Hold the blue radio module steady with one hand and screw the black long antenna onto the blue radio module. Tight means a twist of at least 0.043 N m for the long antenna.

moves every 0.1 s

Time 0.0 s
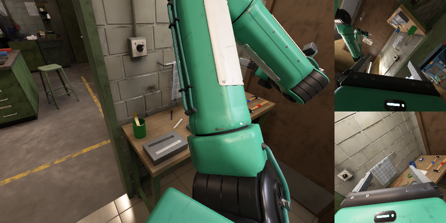C533 R581545395491508599593536506110e512485343 L387578296574507567437542565110e388626193 E441533

R500499498500500500460 L500499498500500500460
R500498499493500499460 L501499499499500500460
R499497501482500498460 L502499500498500499460
R499496503472501493472 L503500501497500498460
R502496505465503486500 L503501501495500497461
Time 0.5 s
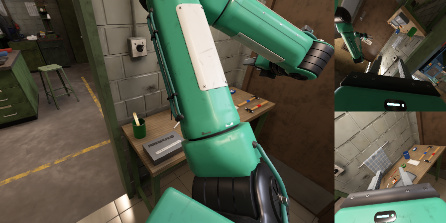C533 R581544397493539592596528495050e501488343 L388578297574508567438546563038e388626194 E441533

R506495506462503481500 L505500502493500497500
R510494506463503477500 L507499504492500496500
R513494504464503475500 L509499505490501495500
R514493503465502474500 L509499505488500495500
R514491501465502474500 L510500505487500494500
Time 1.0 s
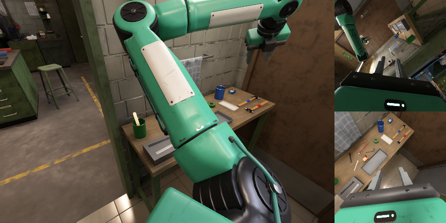C533 R587541399528585544596475488050e484510355 L392578300575514565442563553030e386623194 E441533

R514489499464503474500 L511501506486500493500
R513487498464504475500 L512500507485499494500
R511485498464505475500 L512500507484498494500
R509482498464506476500 L511500507484498494500
R506480498464508476500e514555523 L511501507484498494500
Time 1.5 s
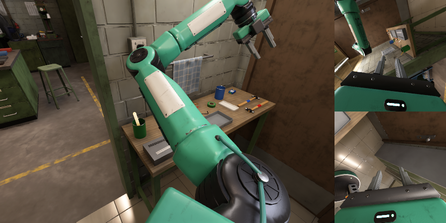C533 R593532399568571481573434515050e485537369 L398579304576524561451582529030e383618196 E441533

R502479498464510477500e518555521 L512500506484498494500
R498478500464512478500e521553517 L512500507484497494500
R494477501465515478500 L511500507484496495500
R489477503467517477500 L511501506485496495500
R483478506468518477500 L511500507485496495500
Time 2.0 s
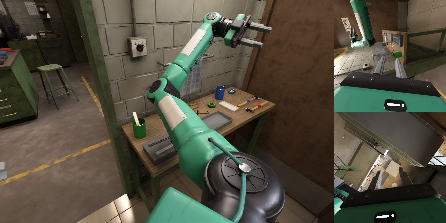C533 R589520401573507432550428547050e498565378 L404580309575534557460591499030e380612199 E441533

R478480508469520478500 L511501507484496495500
R473484511471523477500 L511501507484495495500
R468487513473525476500 L512500507485494496500
R464493515475527475500 L512500507485494496500e499491512
R460499517478528473500 L511500506485494496500
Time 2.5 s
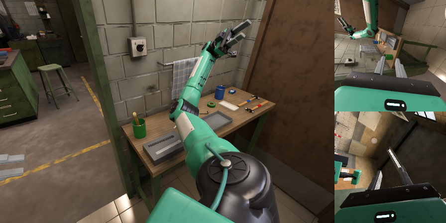C533 R572513409525442422545436562050e518587379 L410581314573544553470590468030e378606204 E441533

R456507518481529472500 L511501507485494496500
R454514519485530471500 L510500507485493497500
R452523520488530469500 L511501507485492497500
R452531519491529468500 L511500507485492497500
R452540518495529467500 L511500507485492497500
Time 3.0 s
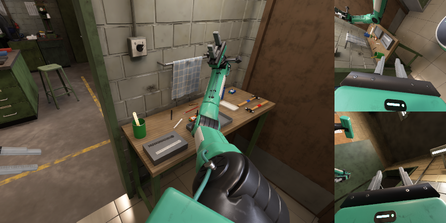C533 R545526422448433447539426555050e541603374 L416582319569554549482578439030e377599209 E441533

R454547517499528466500 L510501507486491497500
R458553515502526465500 L511501507486490497500
R463558513504524466500 L511500507486490498500
R467561511507521466500 L510500507487490498500
R471563509509519466500 L510501508487490498500
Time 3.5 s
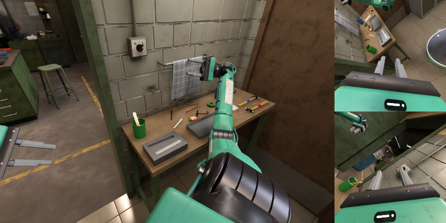C533 R524557431403487481505408538050e557613365 L421583324563563546500559419030e377591215 E441533

R474564507511517467500 L511500508487489498500
R476564506513515467500 L511500507487489499500
R477563505515512467500 L511500507488488499500
R477562504516510468500 L511500507488488499500
R476560505516507469500e513507488 L510500507488488499500
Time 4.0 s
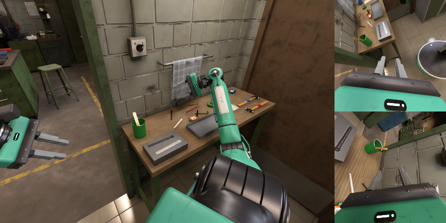C533 R510593436413548510455413518050e568621355 L427583329555572542521537409030e378583222 E441533

R475558506516504468500e511502492 L510501508489487499500
R474556508516502469500e510494499 L510501508490486499500
R473553511515501469500e507487506 L510500507490487500500
R479552519514500466500e504475516 L510499507490487500500
R491549528513500463500e499463526 L509500507492488500500
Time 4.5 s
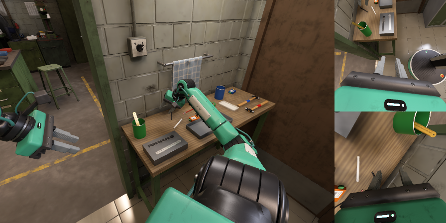C533 R497625444457585531411455500050e573615356 L433584334545580540544519412030e380576229 E441533

R506539532511502465500e494461527 L508500505493489500500
R520525531509504470500e491467523 L506500504494491500500
R524513526507504477500 L506499502496493500500
R520506518504504485500 L505499501497494500500
R512501510502503492500
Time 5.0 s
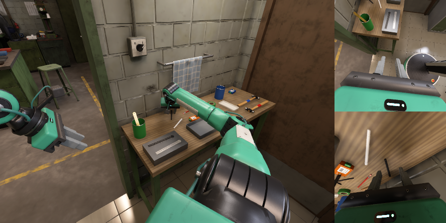C533 R506636459500590543400499503050e570600366 L436584336540583539557511418030e382571233 E441533

R505499503501501497500 L501499499
hold
hold
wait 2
R500497498 L501498498
R500497497 L501498497
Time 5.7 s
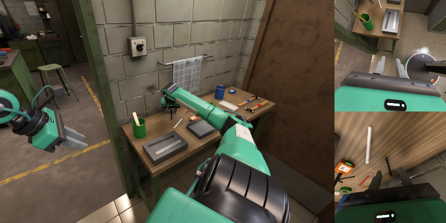C533 R507636459501590544400500503050e569599367 L436584336540583539557511418030e383571233 E441533

hold
hold
hold
R503507506500501500475
R506516513
R506519515
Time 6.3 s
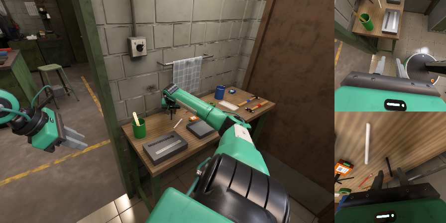C533 R508640462502590543400500504030e567600368 L436584336540583539557511418030e383571233 E441533

R504517513501501500500
R502513508
R501509504
R501504502e492507500
R501502500
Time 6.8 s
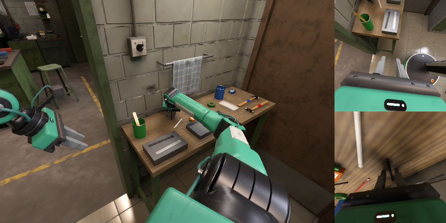C533 R509647467502590544400500505025e563603368 L436584336540583539557511418030e383571233 E441533

hold
R500499499
hold
hold
R501498498500500500475
hold
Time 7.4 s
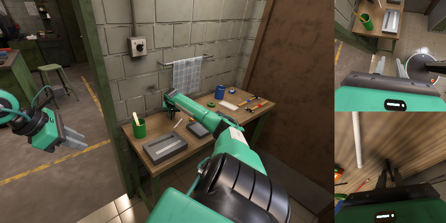C533 R509648467502590544400500505011e563603368 L436584336540583539557511418030e383571233 E441533

R501499499
hold
hold
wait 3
R500487489
R500474479
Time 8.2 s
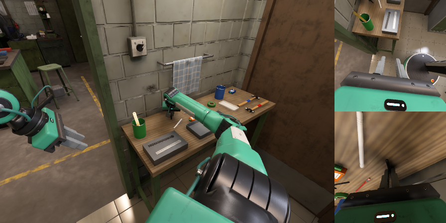C533 R509645464502590544400500505007e565602367 L436584336540583538557511418030e383571233 E441533

R500462471e520487497
R498457464499501501500e519488496
R494458459497502503500e515491496
R489462455495504504500e509497496
R484468451492505506500e502504497
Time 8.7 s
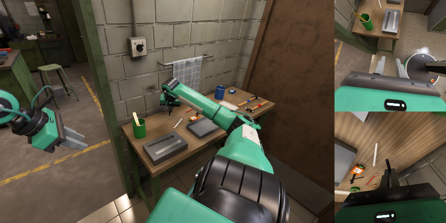C533 R505626446500591541400496508007e575597365 L436584336540583539557511418030e382571233 E441533

R480473448491506508500e497508498
R477476447490508509500e496503501
R476478447489509509500e504484505
R475479447488509509500e507476506
R474481446487508509500e503475507
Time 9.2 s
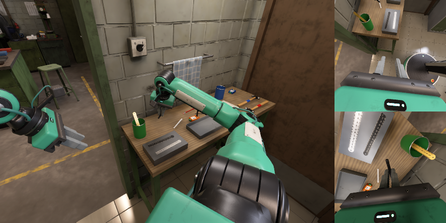C533 R491613415488597523405482526007e576594365 L436584336540583539557511418030e383571233 E441533

R472484446487509509500e499480507
R469486446487509508500e494486508
R467488447486509508500
R466490448485510508500
R465490447485510508500
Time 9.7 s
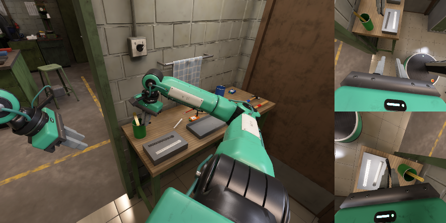C533 R475607390478597504414478545007e573586370 L436584336540583539557511418030e383571233 E441533

R464490447485510507500e476512508
R464490447484509506500e467525507
R464490448484509506500e462530505
R465490448484509505500
R466490449484509504500
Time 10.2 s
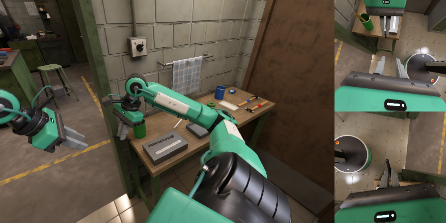C533 R456603362466592481426486566007e556597373 L436584336540583538557511418030e383571233 E441533

R470491455486507503500
R476493463489506503500
R483495473492505502500
R489495481494503501500
R495497490
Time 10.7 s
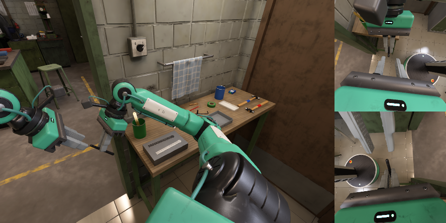C533 R444600344460586468434497575007e542605373 L436584336540583539557511418030e383571233 E441533

R498498496499500501500
hold
R501499499
hold
B500497498
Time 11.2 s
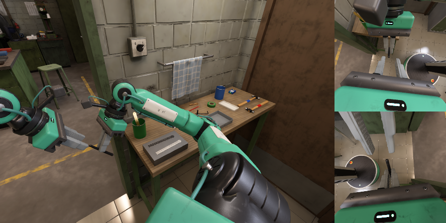C533 R444600344459585467434497575007e542606373 L436584336540583539557511418030e383571233 E441533

B501490495
B502483491
B502477488
B502470484
B502464481
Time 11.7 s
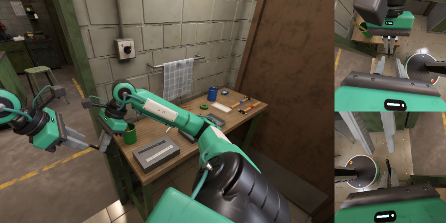C533 R444600344459585467434497575007e540606371 L436584336540583539557511418030e382571231 E441533

B503459478
B503453475
B503448473
B504443470
B504441469
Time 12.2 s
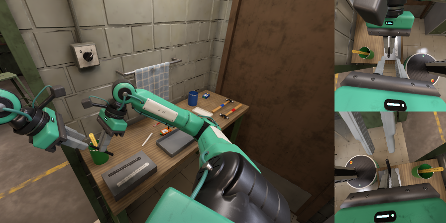C533 R444600344459585467434497575007e539606370 L436584336540583539557511418030e382571229 E441533

B503437467
B503434465
B504433464
B504432464
B504430463
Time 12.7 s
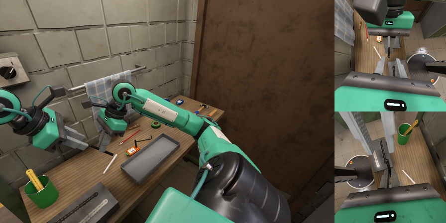C533 R444600344459585467434497575007e538606370 L436584336540583539557511418030e381571228 E441533

B504431464
B504433465
B504435465
B504437466
B503439468
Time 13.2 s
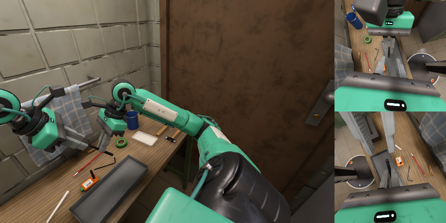C533 R444600344459585467434497575007e538606370 L436584336540583539557511418030e381571228 E441533

B503443470
B503448472
B503452474
B503457478
B503463481
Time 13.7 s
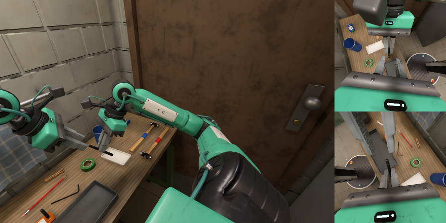C533 R443600344459585467434497575007e539606370 L436584336540583538557511418030e381571230 E441533

B502470484
B502476487
B501482490
B501489494
hold
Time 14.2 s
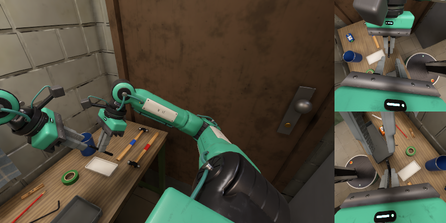C533 R443600344459585467434497575007e541606372 L436584336540583538557511418030e382571232 E441533

hold
hold
hold
hold
hold
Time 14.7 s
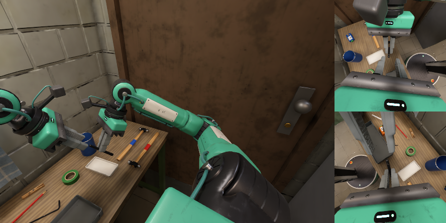C533 R444600344459585467434497575007e542606372 L436584336540583539557511418030e383571233 E441533

hold
hold
E508502
E532507
E564515
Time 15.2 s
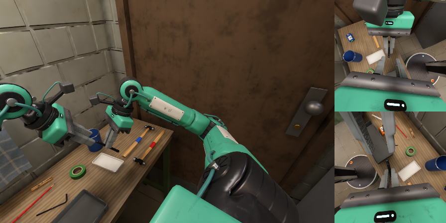C534 R452600348457585470440497580007e552605369 L444584341542583536550511414030e384571242 E445534

E593522
E606525
E600523
E575517
hold
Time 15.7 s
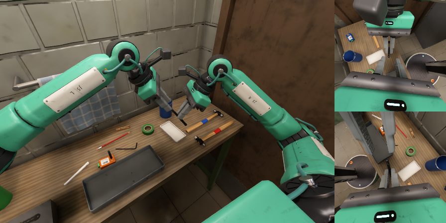C541 R515597357448585495485497599007e613603328 L505581355554583511504511401030e404568297 E474540

hold
hold
hold
hold
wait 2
L504506501500500500492
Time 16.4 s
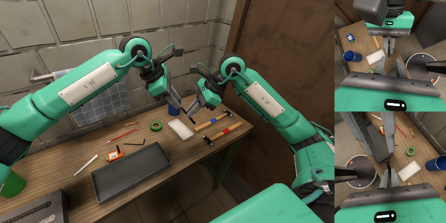C541 R520597357448585497489497599007e617603324 L510581355555583509500511401026e407568301 E476541

L508514503
L510517503
R500499499 L510516503
L508513501
L506509499
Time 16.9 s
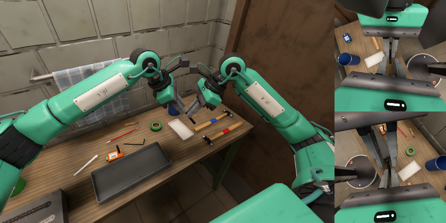C541 R520597357448585497489497599007e617603324 L515590357555583509500510401022e411572302 E476541

hold
L500500499
hold
hold
L499499498500500500478
hold
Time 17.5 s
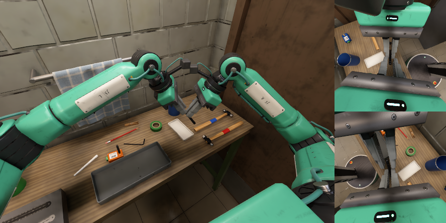C541 R520597357448585497489497599007e617603324 L515591357555583509500511401007e412572302 E476541

hold
hold
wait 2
R500499499500500500540
R499499499500500500540
R499499499500500500540
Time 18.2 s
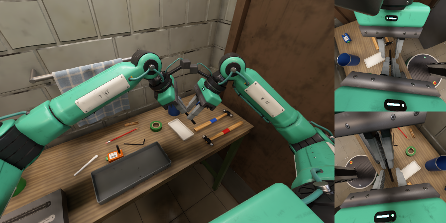C541 R520597357448585496489497599043e617603324 L515591357554583509500510401006e412572302 E476541

R500499498500500500540
R500499498500500500540
R499499498501500500521
R499499499
R500499499500500500500
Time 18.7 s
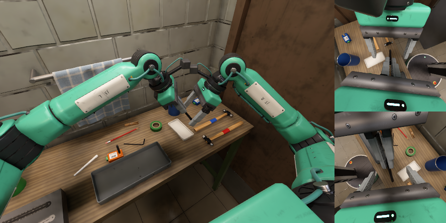C541 R520597357447585497489497599092e617603324 L515591357555583509500510401006e412572302 E476541

L500499499
hold
R502494499 L498498498
R507486499 L495497498500500502500
R514487510501504501500 L492496499499499504500
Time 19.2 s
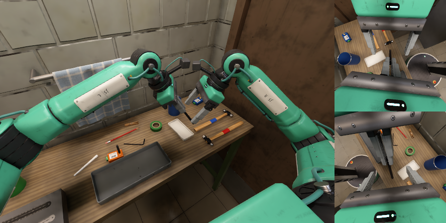C541 R523594358447585497489497599092e618601324 L514590357553584509500510401006e411572302 E476541

R522497529502511502500 L488497499498498508500
R524509542503517504500 L486499499497497510500
R521519547504519505500e511508483 L485499499497497510500
R518525549504519506500e505514484 L484498499497498510500
R516527549504519506500e502516486 L484498499497498510500
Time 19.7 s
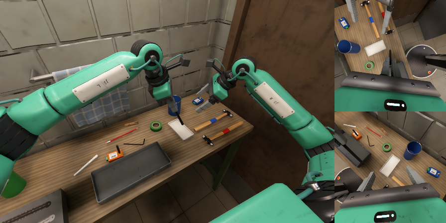C541 R535602382442579520522492597092e625603316 L506590357537593506503505400006e412564302 E476541

R517527549504519507500e499518488 L484499499497497511500
R518527549504519508500e495520490 L484498499498497511500
R518527549504519508500e491522492 L485498499498497510500
R517527548504518509500 L485498499498497510500
R517526549505518510500 L485498499498498510500
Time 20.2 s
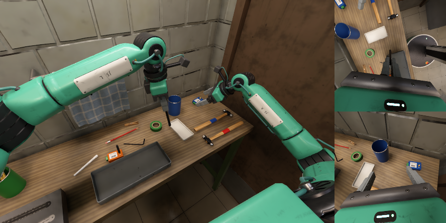C541 R545617410441568545555492583092e622613311 L498589357517598503508501400006e414556303 E476541

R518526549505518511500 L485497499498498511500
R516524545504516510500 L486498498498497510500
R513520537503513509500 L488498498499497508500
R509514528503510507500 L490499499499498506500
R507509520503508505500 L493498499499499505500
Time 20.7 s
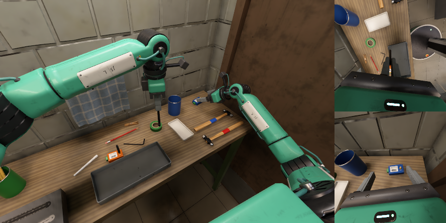C541 R553628430444556561573498569092e613622311 L492589357503600500512500401006e416551303 E476541

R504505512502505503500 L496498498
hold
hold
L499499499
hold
